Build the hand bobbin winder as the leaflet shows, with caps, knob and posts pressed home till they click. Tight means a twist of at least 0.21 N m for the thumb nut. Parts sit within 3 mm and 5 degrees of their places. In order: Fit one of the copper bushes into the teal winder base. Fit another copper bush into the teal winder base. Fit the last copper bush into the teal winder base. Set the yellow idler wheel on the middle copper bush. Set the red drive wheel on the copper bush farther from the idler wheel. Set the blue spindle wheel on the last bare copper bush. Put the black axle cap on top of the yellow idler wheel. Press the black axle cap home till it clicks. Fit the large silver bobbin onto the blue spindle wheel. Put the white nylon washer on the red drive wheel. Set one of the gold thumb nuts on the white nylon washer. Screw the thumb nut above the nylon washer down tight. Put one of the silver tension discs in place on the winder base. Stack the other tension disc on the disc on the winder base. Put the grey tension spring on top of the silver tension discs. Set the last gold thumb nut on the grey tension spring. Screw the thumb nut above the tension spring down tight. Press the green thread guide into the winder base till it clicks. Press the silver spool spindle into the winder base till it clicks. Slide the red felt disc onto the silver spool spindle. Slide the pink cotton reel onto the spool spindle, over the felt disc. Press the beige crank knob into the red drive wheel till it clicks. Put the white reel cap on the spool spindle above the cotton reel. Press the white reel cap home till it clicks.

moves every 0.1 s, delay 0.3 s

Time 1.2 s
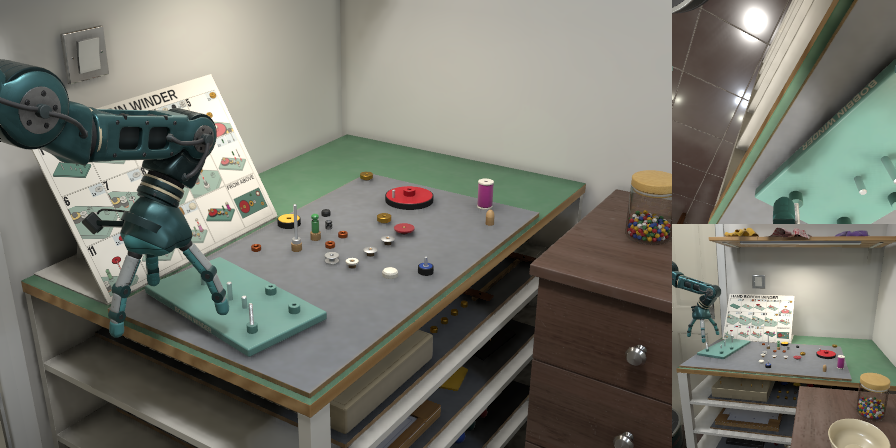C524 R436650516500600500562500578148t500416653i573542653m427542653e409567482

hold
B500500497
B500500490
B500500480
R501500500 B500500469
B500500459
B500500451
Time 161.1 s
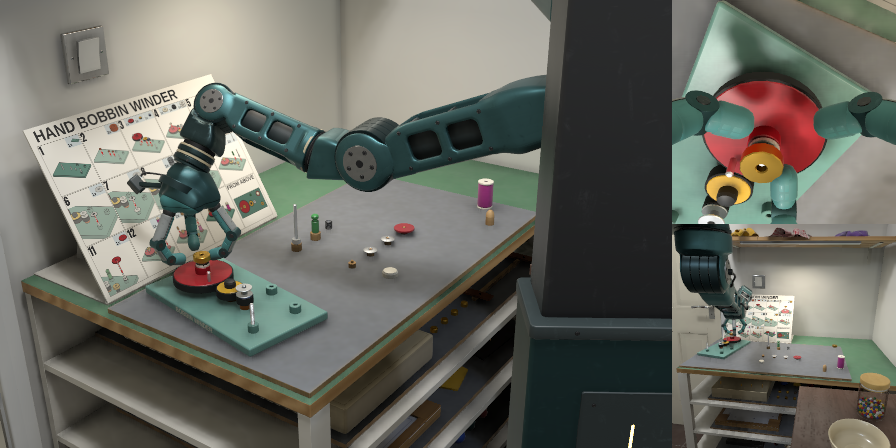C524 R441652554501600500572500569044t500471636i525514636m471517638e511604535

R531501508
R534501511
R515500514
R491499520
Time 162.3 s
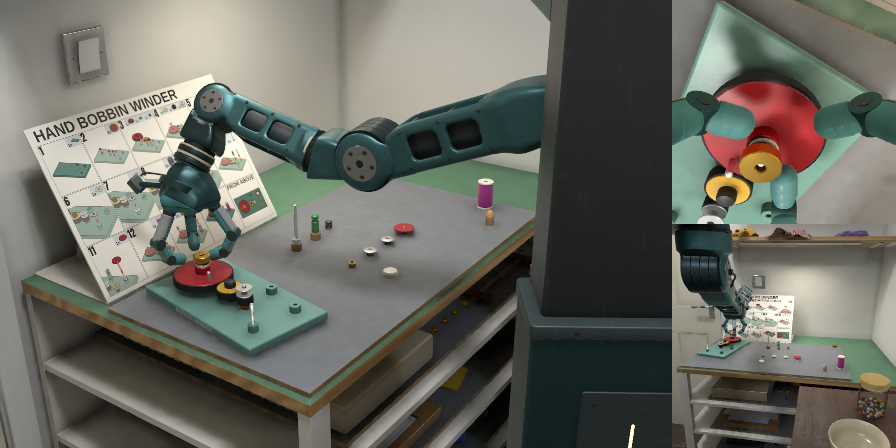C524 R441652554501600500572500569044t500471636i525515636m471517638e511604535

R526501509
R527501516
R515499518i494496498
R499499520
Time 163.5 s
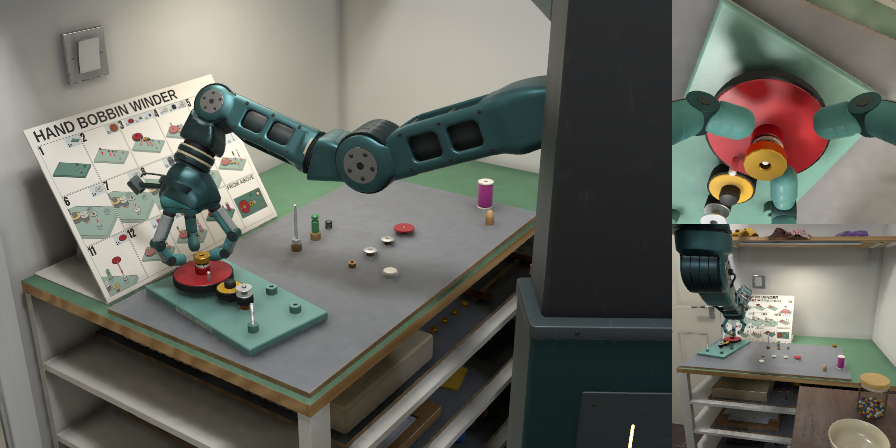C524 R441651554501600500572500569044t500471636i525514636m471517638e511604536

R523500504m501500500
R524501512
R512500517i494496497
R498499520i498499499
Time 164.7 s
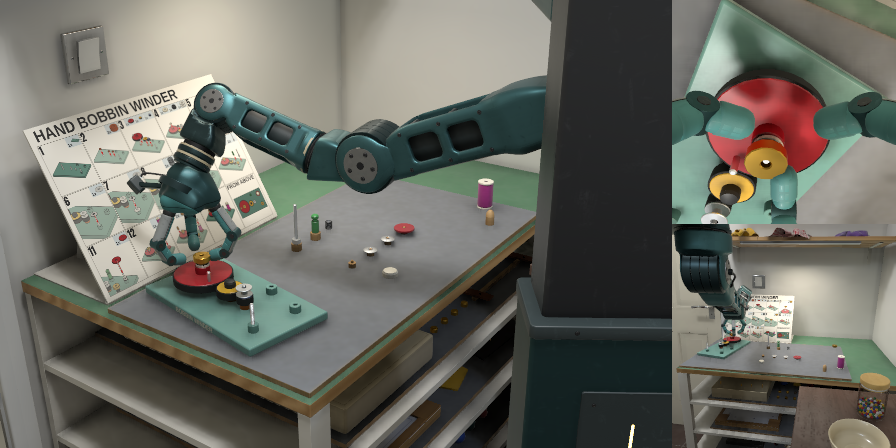C524 R441651554501600500572500569044t500472636i525514636m471517638e511604536

R513501507
R507502516
R502500512i495497498
Ri498499499
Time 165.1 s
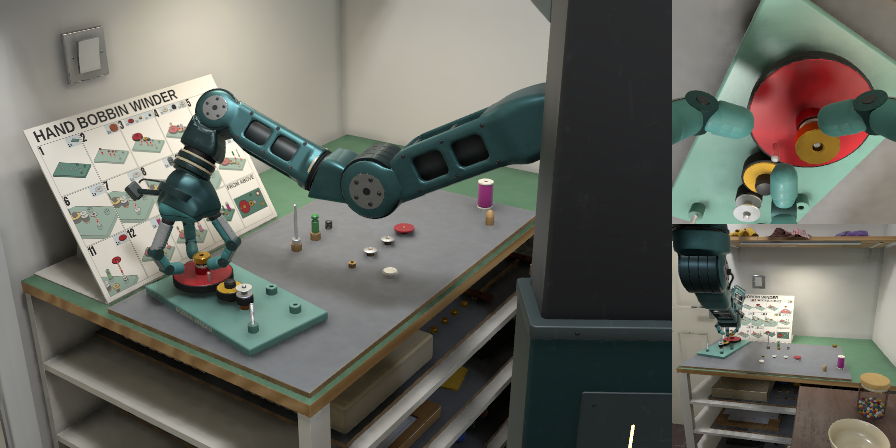C524 R443651547499600501572500570045t500471636i530517638m475514636e514612533

R498500501
hold
Ri501500500
hold
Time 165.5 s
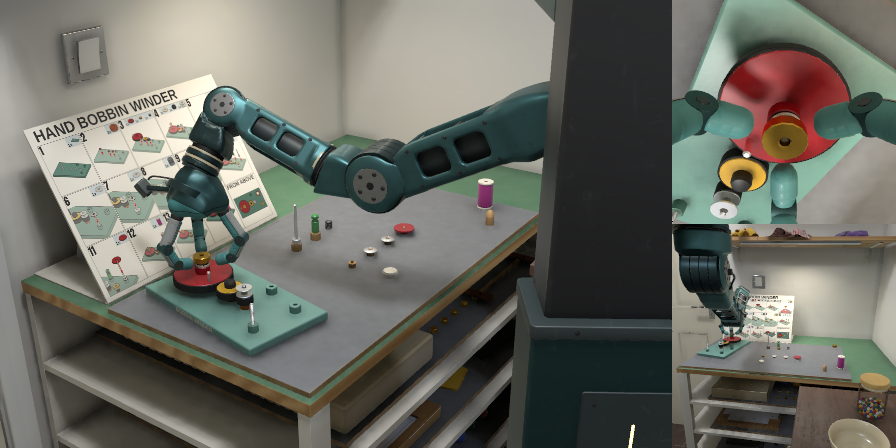C524 R444652551500600500572500569041t500471636i525514636m475514636e514610535

hold
Rt500506500i496497500m505497500
Rt500511500i490494500m509495500
Rt500512500m510494500
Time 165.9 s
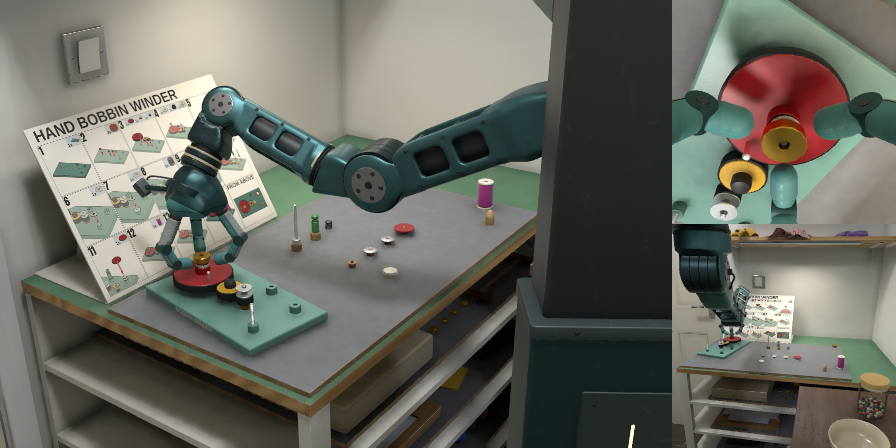C524 R444652552500600500572500569041t500471636i525515636m475514636e514610535

R501500500t500506500m506497500
Rt500501497i495497496m505497496
Rt500506494i489494491m511494491
Rt500510491i484491486m516491486
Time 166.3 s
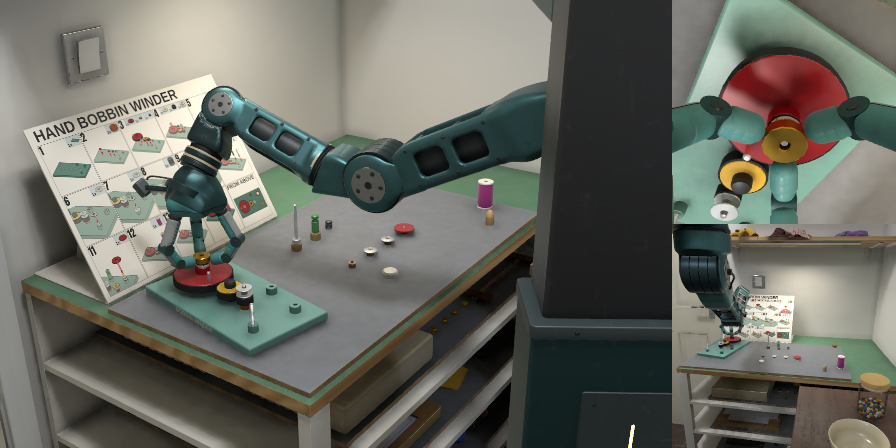C524 R444652552500600500572500569024t500480637i518511637m482510637e514610535

Rm515491488
hold
Ri485491489
R500498500500507500500
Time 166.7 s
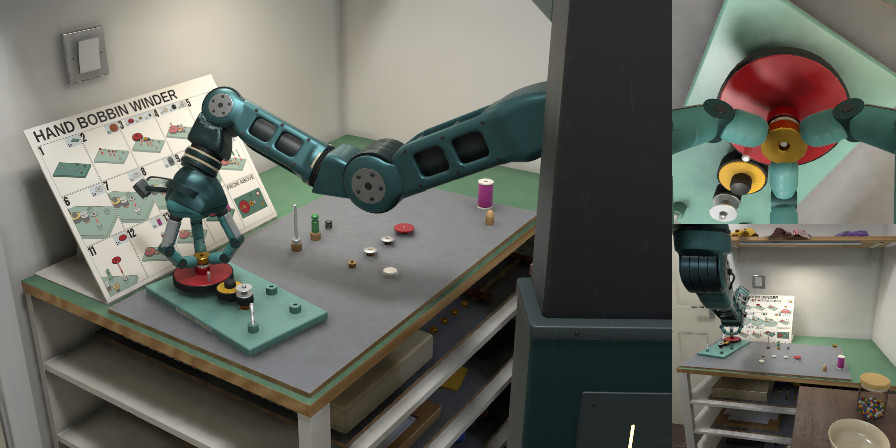C524 R444652552500600500572500569022t500481634i517510634m484509634e514610535

R500498500500520500500
R500498500500528501500
R500498500500531501500t500511493i483490487m517490487
R500498500501532500500t500513492i481489485m518489485
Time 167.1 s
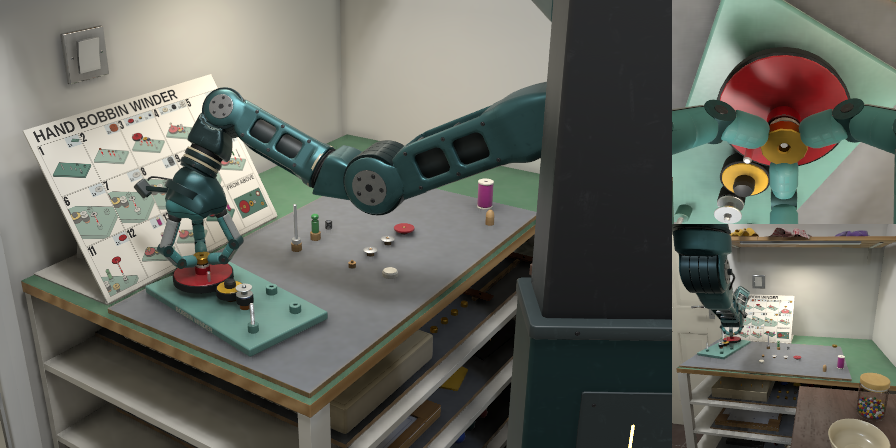C524 R444652552501600500581499559022t500481634i517510634m484509634e515612534

R499498500501532500500t500514490i480488484m519489484
R499498500500532500500t500514491i481488484m518489485
R500498501500532500500i481488484
R499498500500525500500
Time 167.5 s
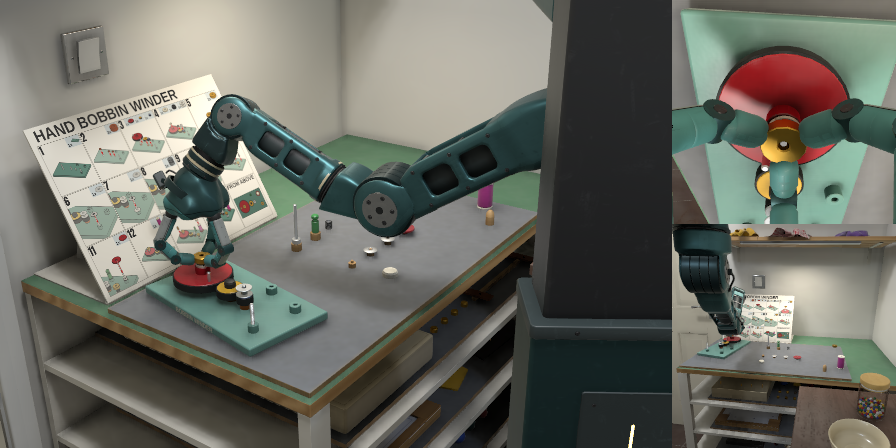C524 R444652552500600500597500522021t500480634i517510634m485509634e517618531

R499498500501513500500
hold
hold
Rt500511493i485491489m515491489
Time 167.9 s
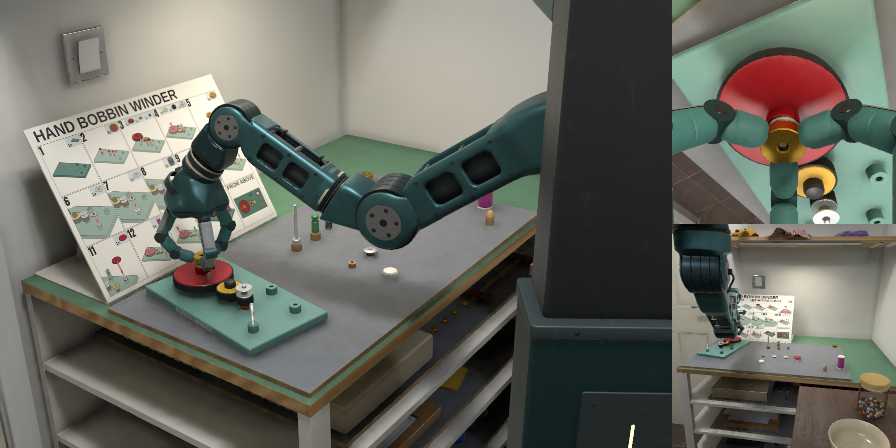C524 R444652552500600500599500483021t500480634i516509634m484509634e518621526

Rt500504498i494496497m506496497
Rt500499500i499500500m500500501
Rt500499500i501500500m499500500
Rt500498499m499501499
Rt500498499i501501499m499500498
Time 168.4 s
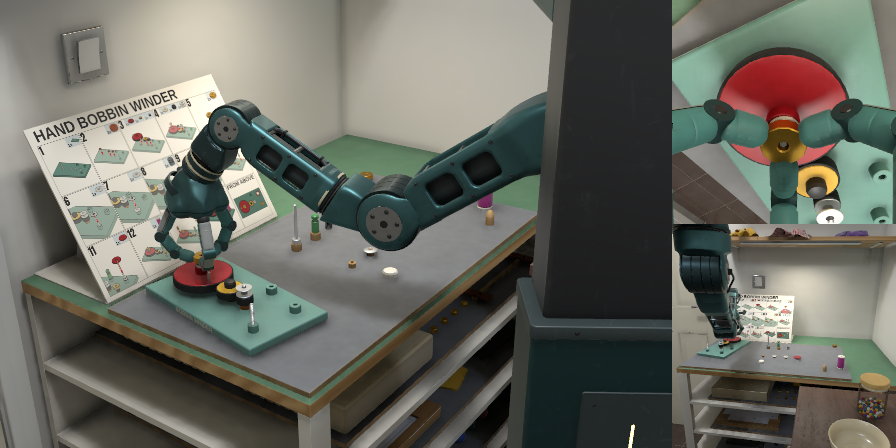C524 R444652552500600500598500483022t500480635i517510635m484509635e518621526

Rt500494500i504503499m496503499
Rt500493501i507504500m493504500
Ri507504501m493504501
Rt500497501i504502501
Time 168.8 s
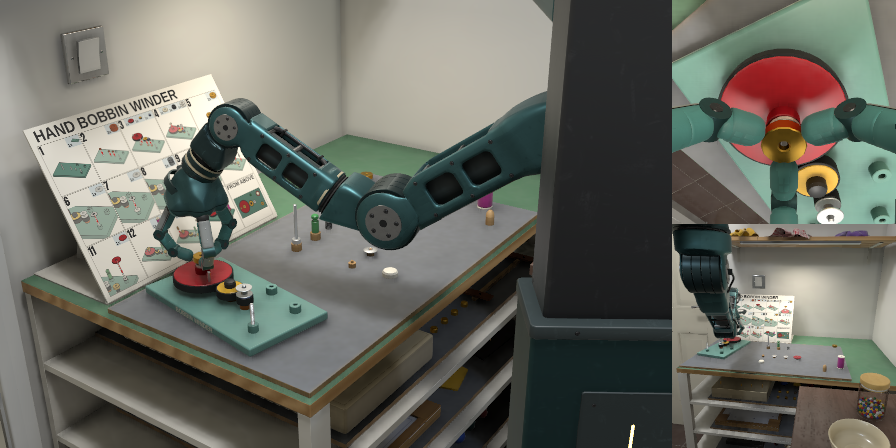C524 R444652552500600500598500482027t500478634i518511635m481511635e518620526

Rt500499501i502501501m498501501
Rm500500501
hold
hold
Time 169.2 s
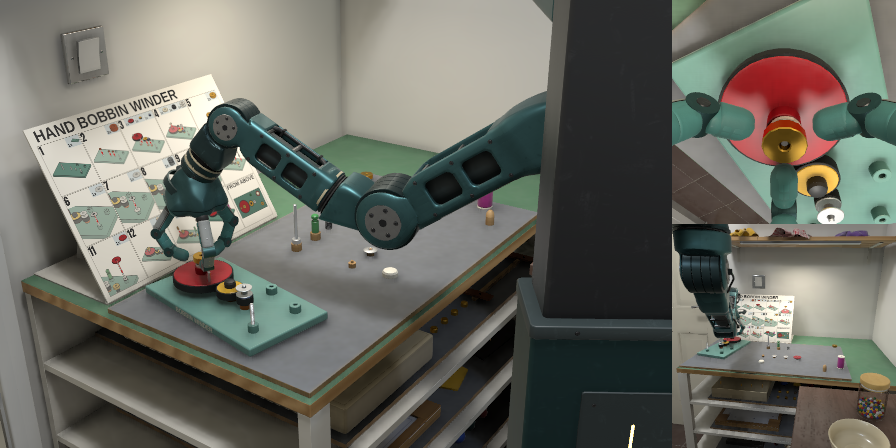C524 R444652552500600500598500482042t500471636i525515636m474515636e518620526

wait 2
R501499500
hold
R501498500
R502488502
R506479507500501500500
R518483518500504500500
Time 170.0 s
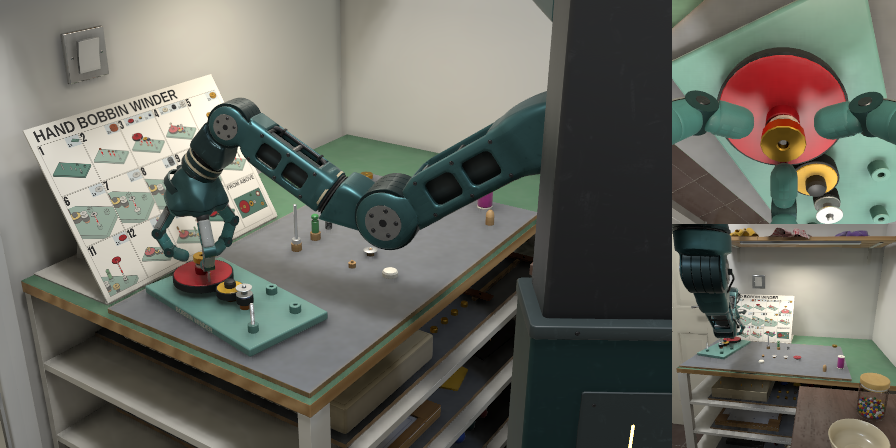C524 R444651552500600500598500482042t500471636i525515636m475515636e518620526

R531492529500506500500
R539497533499508500500
R541498532499508500500
R542499529500508500500
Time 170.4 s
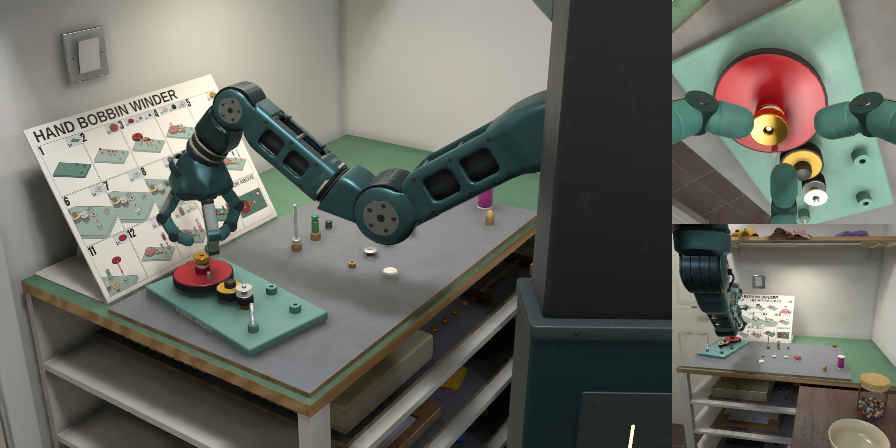C524 R450645557500600500598500479042t500471636i525515636m475515636e520621530

R543499526500508500500
R544499523500508500500
R546499521500508499500
R548499518500508499500
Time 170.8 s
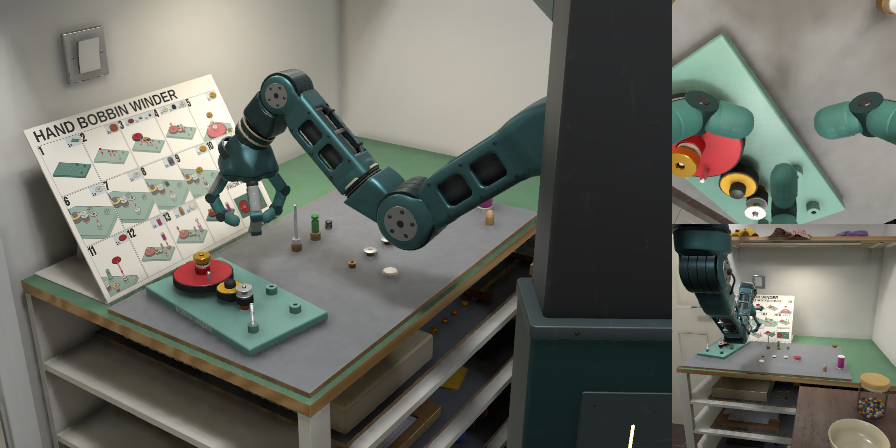C524 R468644571499600500594501467042t500471636i525515636m475515636e530627536

R548499515500508499500
R548500512500508499500
R548504509500508499500
R544516506500507499500
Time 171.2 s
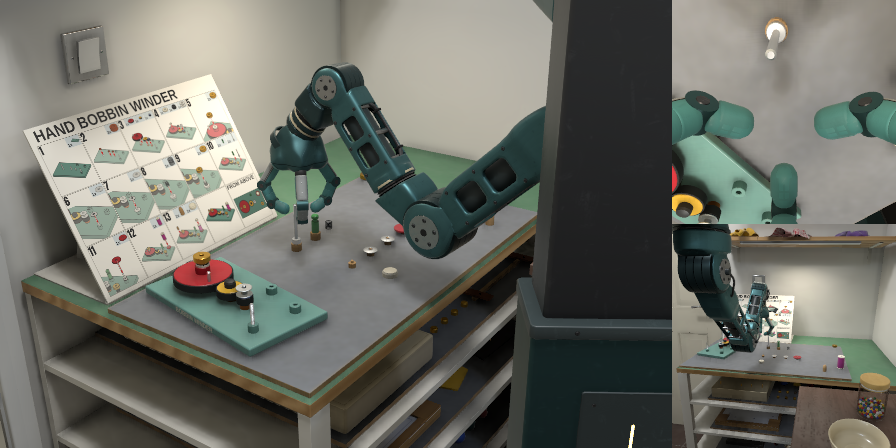C524 R485644578499600500590501457042t500471636i525515636m475515636e538632539

R536527503500506499500
R522532501
R510530500500502499500
R503519500
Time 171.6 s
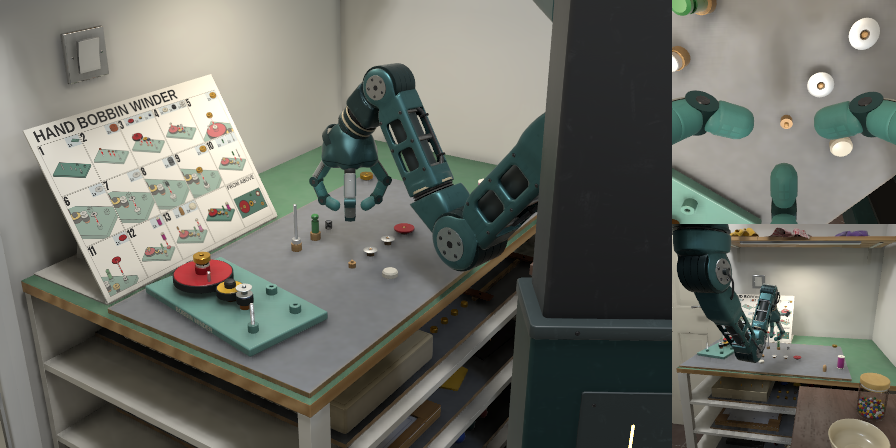C524 R508648583499600500584501446042t500471636i525515636m475515636e552640537

R500506500500500500500
hold
hold
R500508501t500503500i498499500m502499500
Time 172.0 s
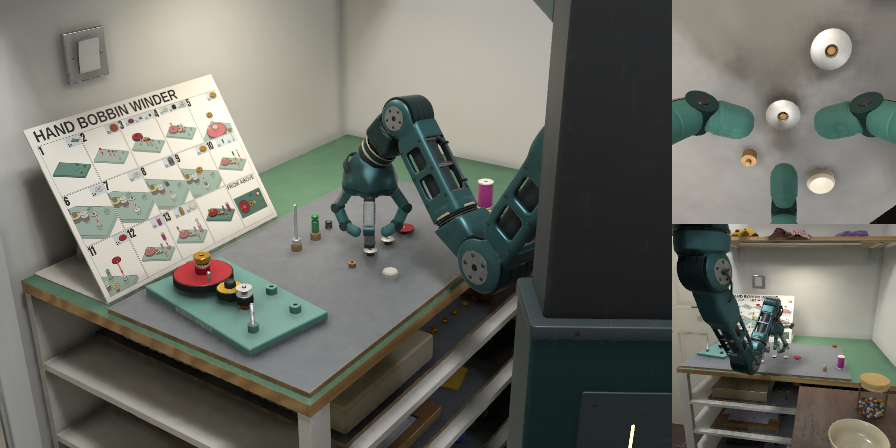C524 R512658583500600500583500444042t500471636i525515636m475515636e556644533

R500516502t500503499i497498499m503498498
R501515501t500509496i489494494m511494494
R501508500t500499500i499500500m501500500
R500503500t500506497i492495496m508495496
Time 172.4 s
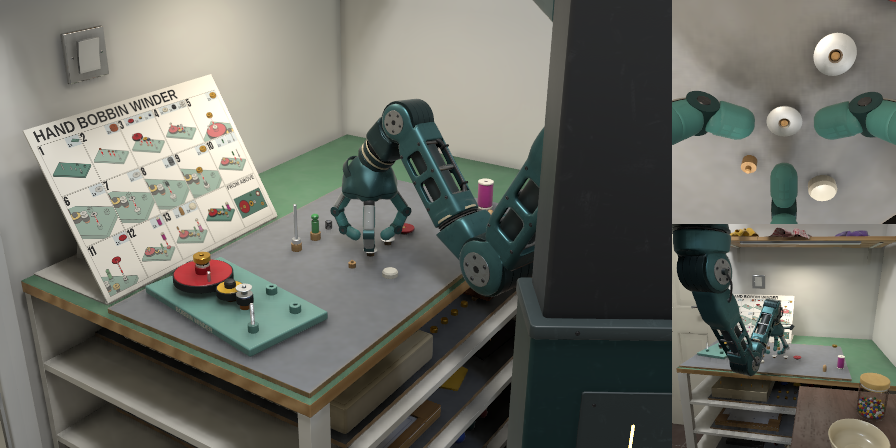C524 R512662583500600500583500444039t500473636i524514636m476514636e558645532

Rt500497502i504502503m496502503
Rt500499502
R500500500
Rt500502501i499499502m501499502
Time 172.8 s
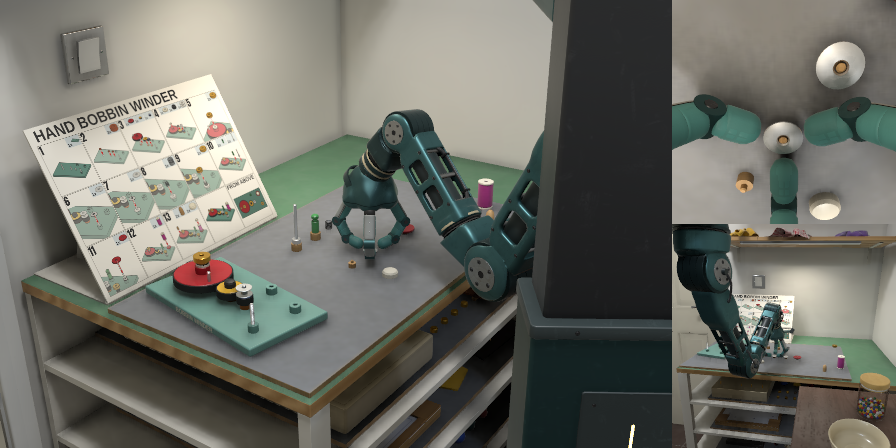C524 R512664583500600500583500444027t500477634i518511633m482510633e558645531

Rt500509500i493496501m507496501
Rt500512500i490494500m510494500
Rt500501500i498499499m502499499
Rt500502498i497498497m503498497
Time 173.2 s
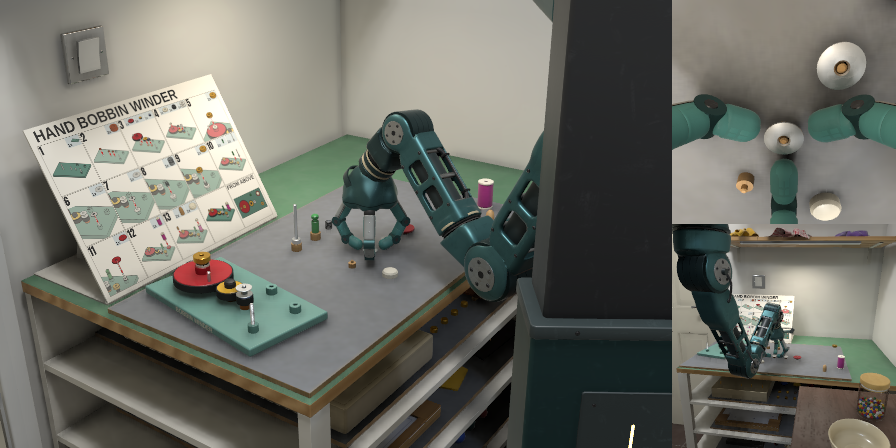C524 R512664583500600500583500444029t500477636i520512637m480511637e558645531

hold
Rt500504498i496498498m504498498
hold
hold
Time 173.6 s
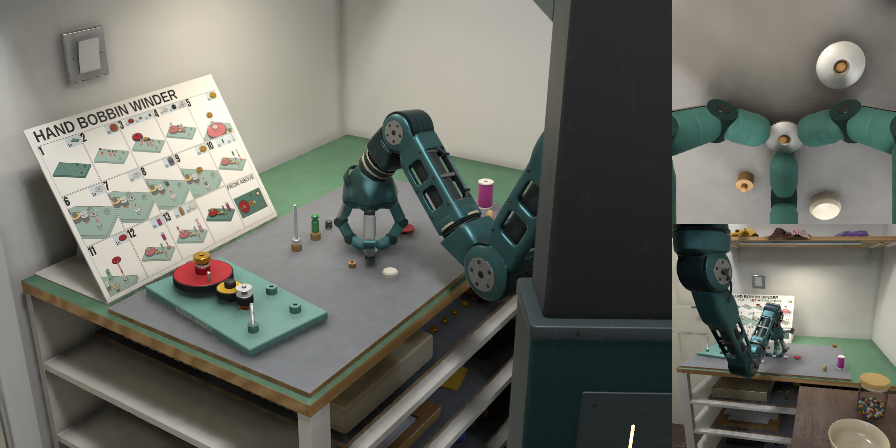C524 R512664583500600500583500444019t500482635i516509635m485509635e558645531

R498486499500499500500t500502499
R494474495500497500500
R481473486500492500500
R469480476500487500500
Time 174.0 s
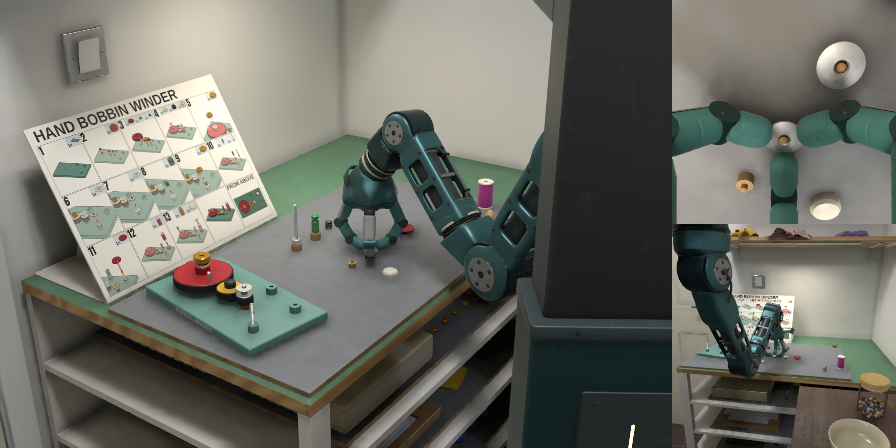C524 R512662583500600500583500444018t500483636i515509635m485509636e558645532

R463487469500484500500
R462492465500483500500
R464494462499482500500
R466493461499482500500
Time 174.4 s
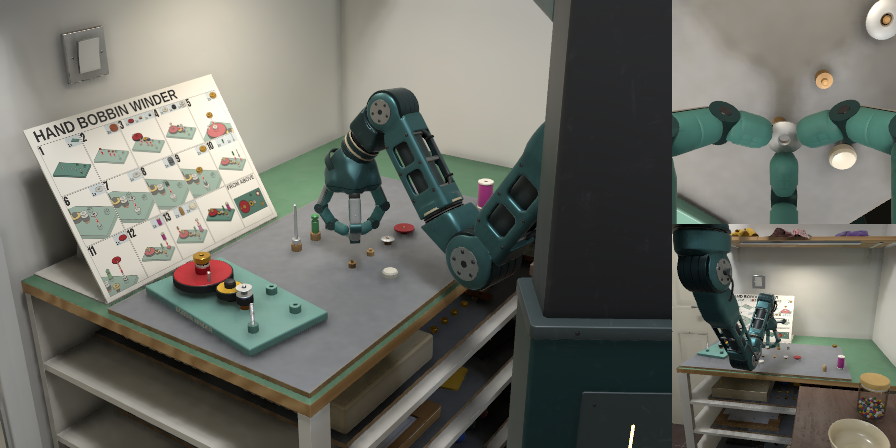C524 R500653574500600500591500459018t500483636i515509636m485509636e549641533

R469493460500483500500
R470493458500483500500
R473494457499483500500
R475494456499483500500
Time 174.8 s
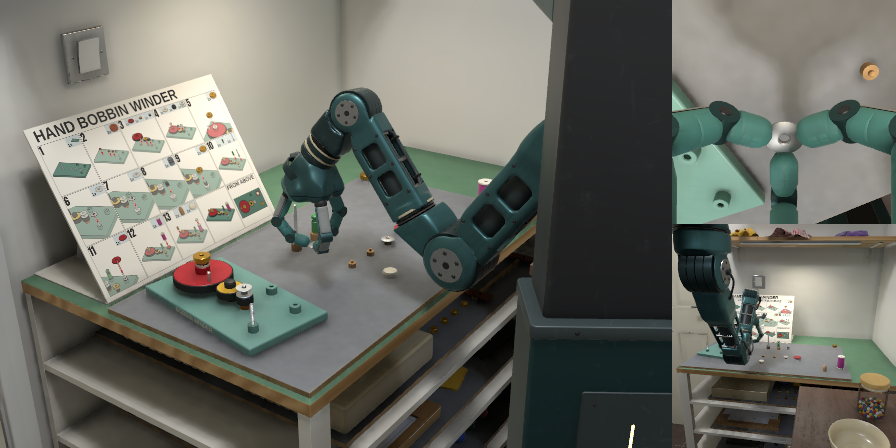C524 R485650557500600500599500485018t500483636i515509636m485509636e541639528

R477493454500483501500
R480493453500483501500
R483493452499483500500
R485494453499484500500
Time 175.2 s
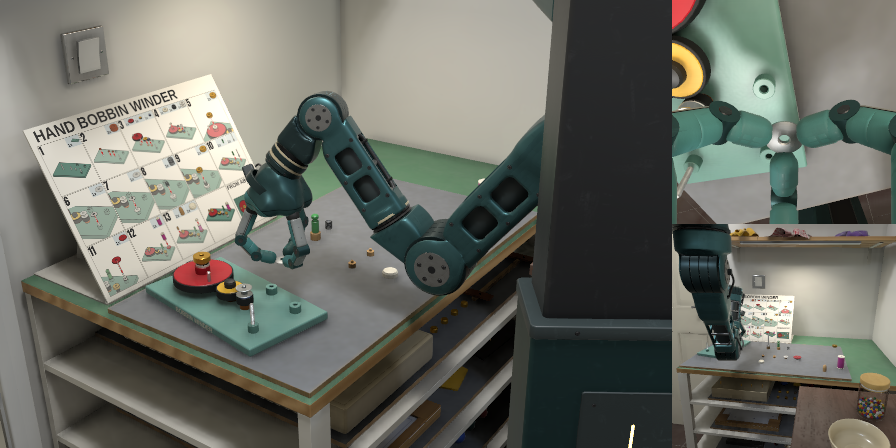C524 R474647538501600500599499511018t500483636i515509636m485509636e534637521

R489501462500487501500
R493509474500491501500
R497508487499495500500
hold
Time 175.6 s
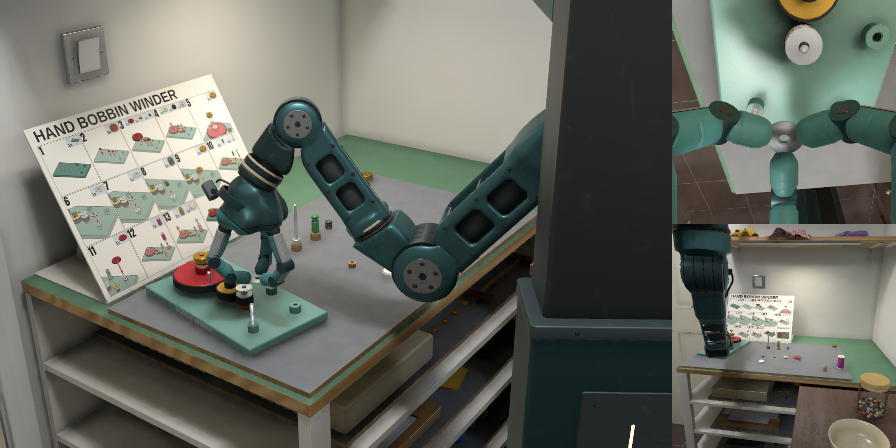C524 R468646518500600501594500534018t500483636i515509636m485509636e529635513

hold
hold
hold
R500502500
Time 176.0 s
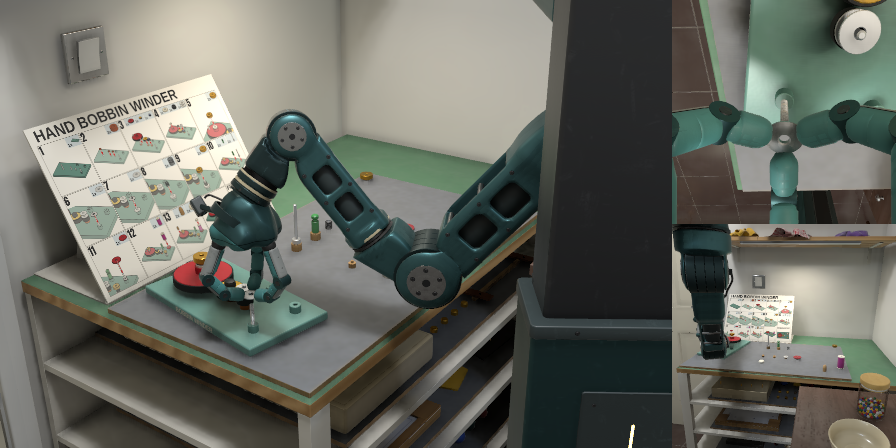C524 R467648515500600500593500538018t500483636i515509636m485509636e529636512

R500505500499500500500
R500506500
R500506501
R500505500
R501505500
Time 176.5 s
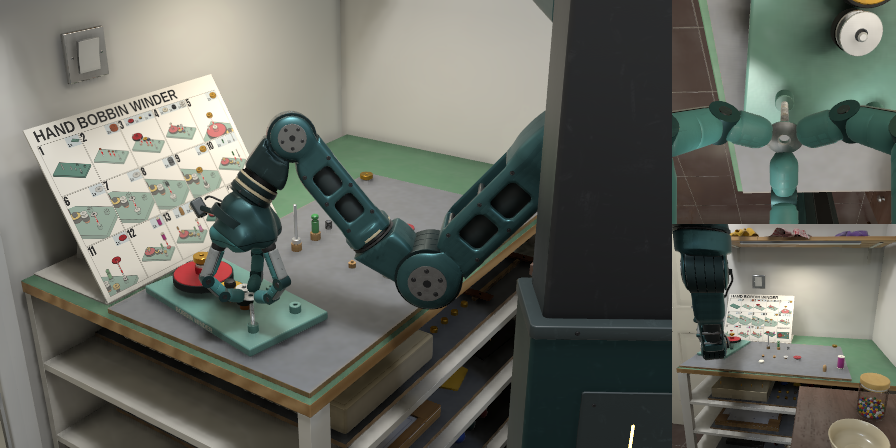C524 R467649515500600499593500538018t500483636i515509636m485509636e530636512

R501505500
R500505500
R500504500
R500504500
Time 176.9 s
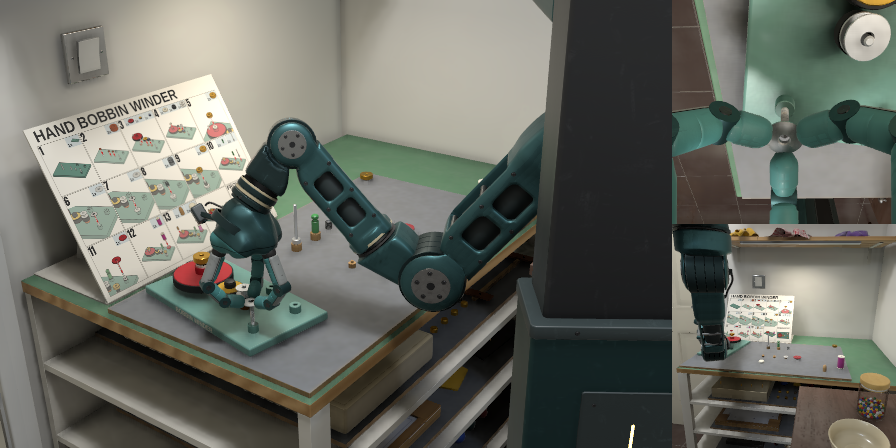C524 R467651515500600499593500538018t500483636i515509636m485509636e532638512

hold
hold
hold
R500504500
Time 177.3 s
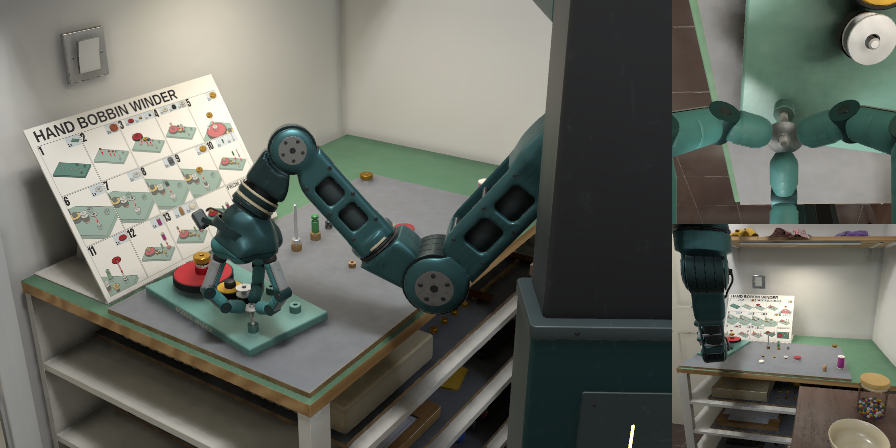C524 R467653515500600499593500538018t500483636i515509636m485509636e532638511

R500510500
R501512500t500501500i496499498m504499498
R501511500
R500509500
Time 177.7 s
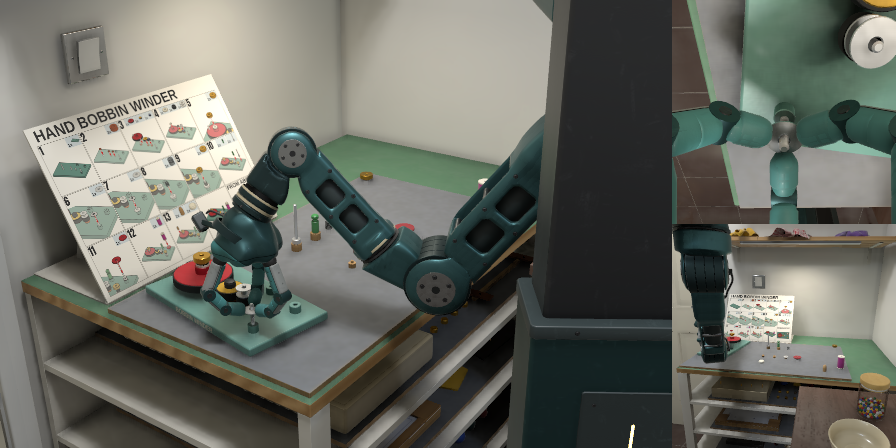C524 R467655515500600499593500538018t500483636i515509636m485509636e533639511

R500506500
Ri496499498m504499498
Ri496499498m504499498
R500501500i496499498m504499498
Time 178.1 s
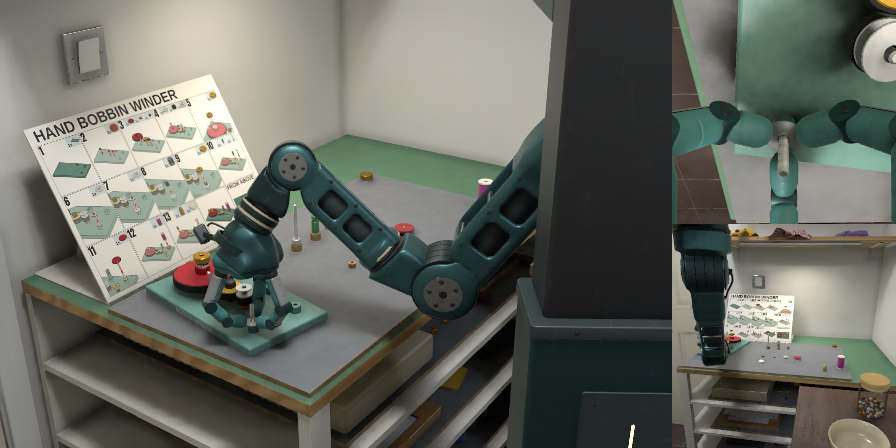C524 R467659515500600499593500538018t500483636i515509636m485509636e535640511

Ri496499498m504499498
Ri497499498m503499498
Ri499500500m501500500
Rt500499500i501500500m499500500
Rt500498500i501501500m499501500
Rt500497500i502501500m498501500
Rt500497500i503502500m497502500
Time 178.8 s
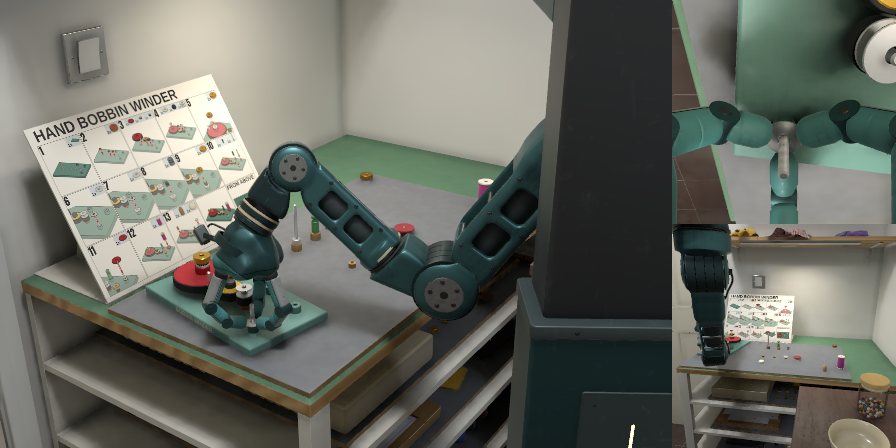C524 R467659515500600499593500538019t500483636i516509636m485509636e535640511

Rt500494500i505503500m495503500
Rm495503500
Rt500496501i504502501m496502501
hold
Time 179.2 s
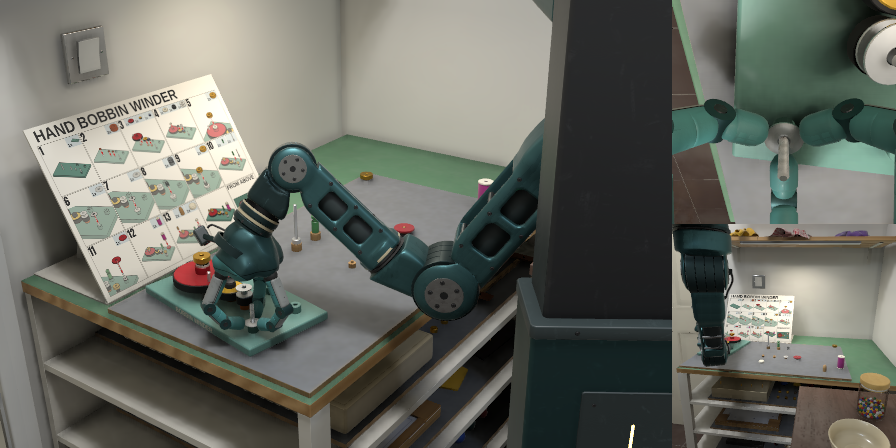C524 R467659515500600499593500538026t500479636i519511635m482510636e535640511

hold
Rt500499500
hold
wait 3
R500497500
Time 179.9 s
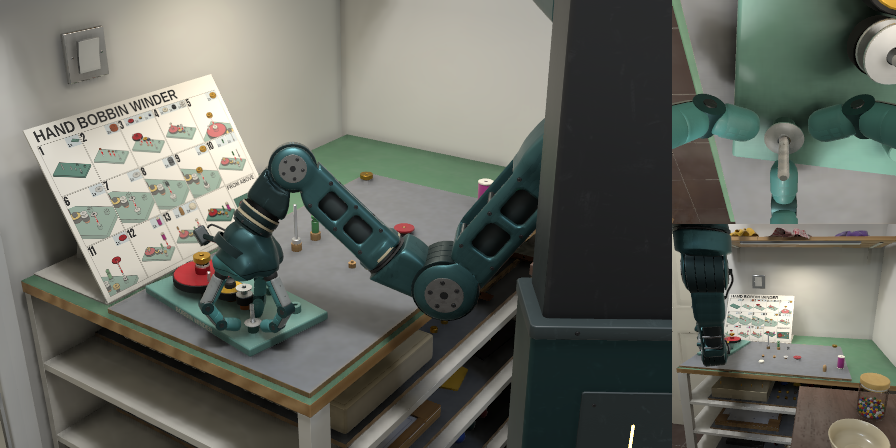C524 R467659515500600499593500538034t500474636i522513636m478513636e535640511

R500488500
R500478501500501500500
R501473509500503500500
R504476519500506500500
R508487533500511500500
R511498544500516499500
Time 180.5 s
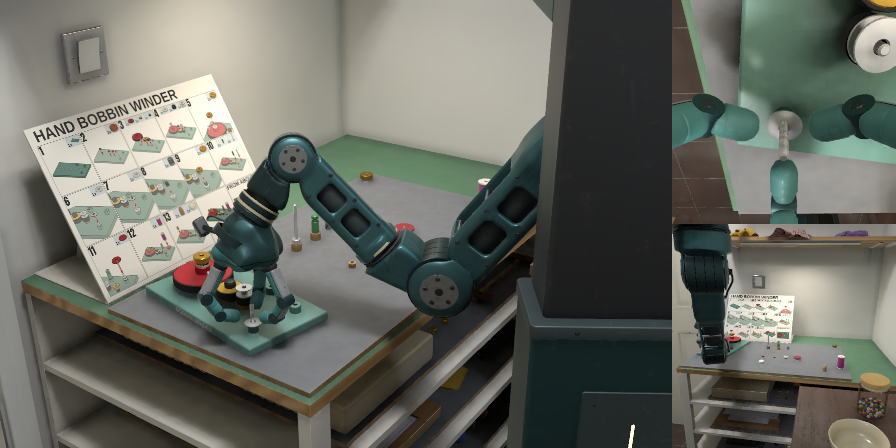C524 R467654515500600499593500537034t500474636i522513636m478513636e533639511

R515504549500517499500
R517505549501517500500
R520504547501518500500
R522504546501518500500
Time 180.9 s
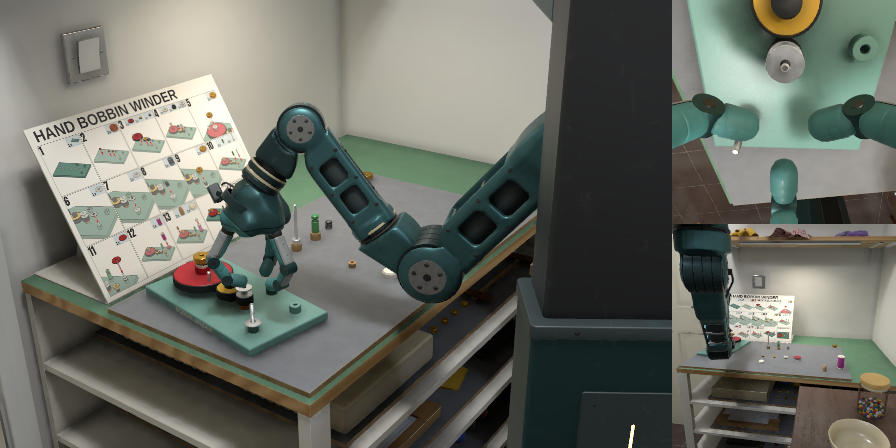C524 R470648531500600499598500519034t500474636i522513636m478513636e533637520

R524504545501517500500
R526504544500517499500
R528504543500517499500
R530504541501517500500
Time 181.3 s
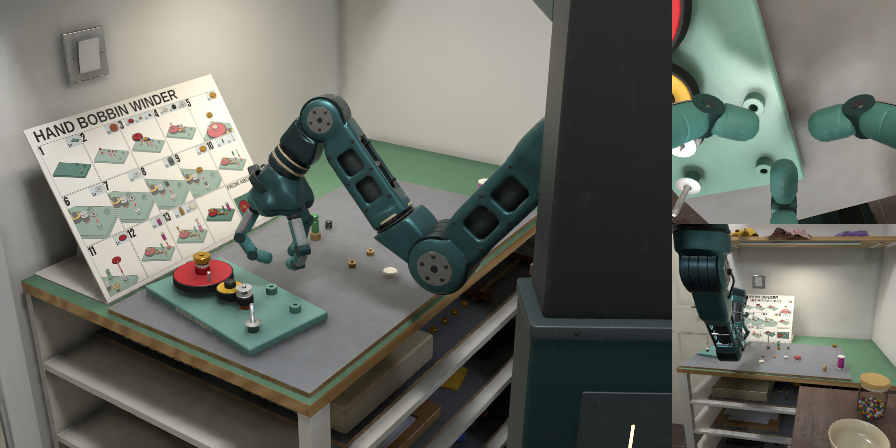C524 R478650549500600499600500496034t500474636i522513636m478513636e537638525

R532504539501517500500
R534504538501517500500
R536503536501518500500
R538503534501518499500
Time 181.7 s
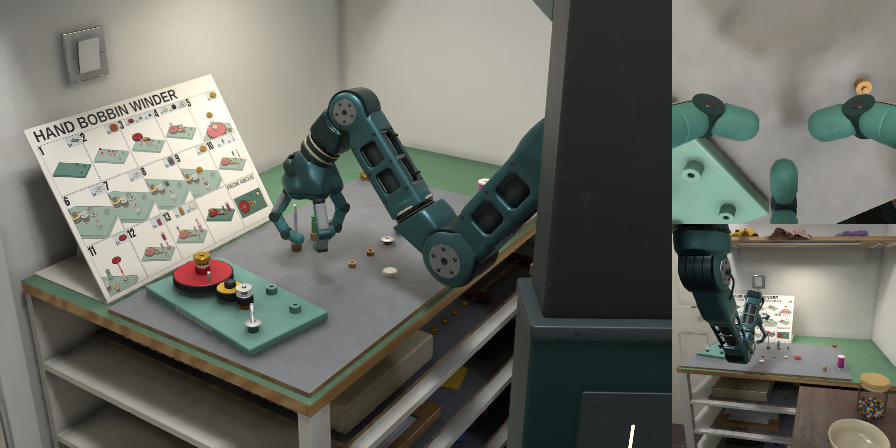C524 R492652570500600499594500467034t500474636i522513636m478513636e546639533

R540504532501517499500
R540505529501516500500
R531510522500513500500
R521514514500510500500
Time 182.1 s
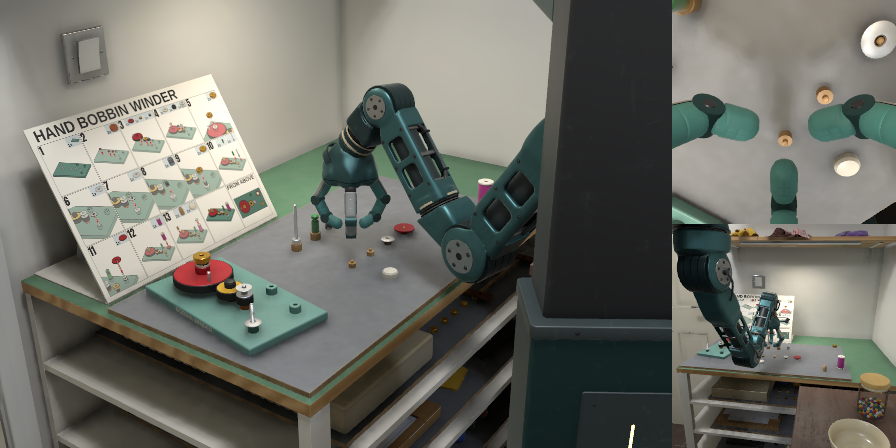C524 R508654586500600500582500443034t500474636i522513636m478513636e553641538

R511511506
hold
hold
hold
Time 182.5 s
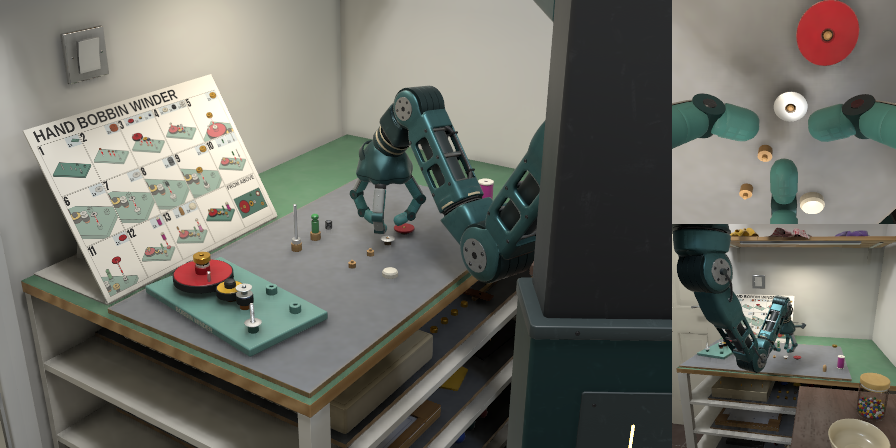C524 R520658594500600500571500429034t500474636i522513636m478513636e559643538

R499508501
R499516501
R499514500
R500508500
